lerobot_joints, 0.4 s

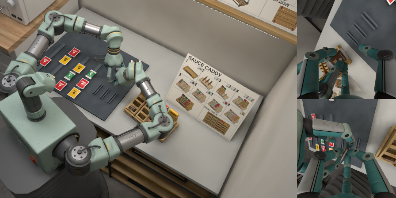R joints 83 19 -81 96 -112 79 -24, 499 75 179, 2 52 -85, -22 -83 -51, 8, tips 0 -18 146, 8 6 146, -5 6 146. L joints 98 31 -105 86 -87 91 107, 499 109 164, -25 -28 -93, 6 95 -30, 56, tips 0 43 147, 25 -21 143, -25 -21 143. Torso joints 346. Base. Camera -181 -671 1575, 43 34 -84, 71 -70 9
{"right_j1.pos": 82.6, "right_j2.pos": 19.2, "right_j3.pos": -80.6, "right_j4.pos": 96.1, "right_j5.pos": -112.3, "right_j6.pos": 79.0, "right_j7.pos": -24.3, "right_grip.pos": 6, "right_thumb_x.pos": 0.0, "right_thumb_y.pos": -18.0, "right_thumb_z.pos": 146.3, "right_index_x.pos": 8.2, "right_index_y.pos": 6.0, "right_index_z.pos": 145.6, "right_middle_x.pos": -5.0, "right_middle_y.pos": 6.4, "right_middle_z.pos": 146.2, "left_j1.pos": 98.5, "left_j2.pos": 30.6, "left_j3.pos": -105.1, "left_j4.pos": 86.2, "left_j5.pos": -87.0, "left_j6.pos": 90.7, "left_j7.pos": 107.0, "left_grip.pos": 40, "left_thumb_x.pos": 0.0, "left_thumb_y.pos": 43.3, "left_thumb_z.pos": 146.8, "left_index_x.pos": 25.0, "left_index_y.pos": -20.7, "left_index_z.pos": 143.4, "left_middle_x.pos": -24.8, "left_middle_y.pos": -21.0, "left_middle_z.pos": 143.2, "t1.pos": 346.3, "forward.pos": 0.0, "left.pos": 0.0, "turn_left.pos": 0.0}

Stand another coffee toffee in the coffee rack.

{"right_j1.pos": 82.7, "right_j2.pos": 19.1, "right_j3.pos": -80.5, "right_j4.pos": 96.2, "right_j5.pos": -112.2, "right_j6.pos": 79.1, "right_j7.pos": -24.2, "right_grip.pos": 0, "right_thumb_x.pos": 0.0, "right_thumb_y.pos": -12.7, "right_thumb_z.pos": 144.2, "right_index_x.pos": 5.2, "right_index_y.pos": 2.8, "right_index_z.pos": 144.0, "right_middle_x.pos": -2.2, "right_middle_y.pos": -0.5, "right_middle_z.pos": 143.3, "left_j1.pos": 98.7, "left_j2.pos": 30.5, "left_j3.pos": -104.9, "left_j4.pos": 86.2, "left_j5.pos": -86.8, "left_j6.pos": 90.9, "left_j7.pos": 107.0, "left_grip.pos": 45, "left_thumb_x.pos": 0.0, "left_thumb_y.pos": 43.6, "left_thumb_z.pos": 146.7, "left_index_x.pos": 28.8, "left_index_y.pos": -26.4, "left_index_z.pos": 144.4, "left_middle_x.pos": -26.5, "left_middle_y.pos": -29.3, "left_middle_z.pos": 144.1, "t1.pos": 346.3, "forward.pos": 0.0, "left.pos": 0.0, "turn_left.pos": 0.0}
